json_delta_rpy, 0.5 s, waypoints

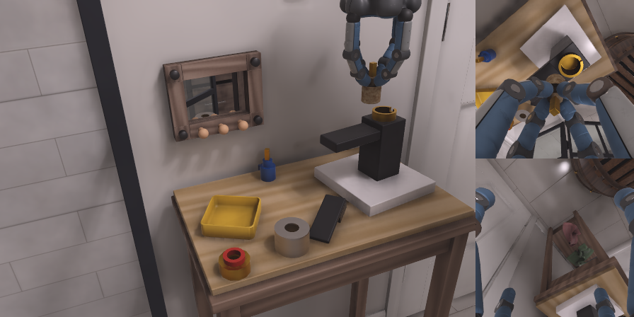R 495 -89 167, 0 0 -100, 0 100 0, 195, tips 0 -110 179, 109 0 179, 0 109 179, -109 0 179. L 646 258 258, 0 0 -100, 3 -100 0, 15, tips 0 17 178, 17 0 179, 0 -17 179, -18 0 178. Base. Camera 112 815 485, 79 -39 -46, -48 -88 -7

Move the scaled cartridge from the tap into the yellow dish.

{"right": {"position": {"x": 0.5, "y": 1.0, "z": -0.1}, "middle": {"middle_x": 0.0, "middle_y": -0.1, "middle_z": 0.0}}, "left": {"position": {"x": 23.8, "y": 174.1, "z": -65.5}, "rotation": {"roll": 0.0, "pitch": 0.1, "yaw": 0.0}, "grip": 0.00, "thumb": {"thumb_x": 0.0, "thumb_y": -18.0, "thumb_z": -10.0}, "index": {"index_x": -26.5, "index_y": -0.6, "index_z": -16.5}, "middle": {"middle_x": 0.0, "middle_y": 26.4, "middle_z": -16.5}, "ring": {"ring_x": 25.0, "ring_y": -0.1, "ring_z": -16.0}}, "base": {"forward": 0.1, "left": 0.2, "turn_left": 0.0}}
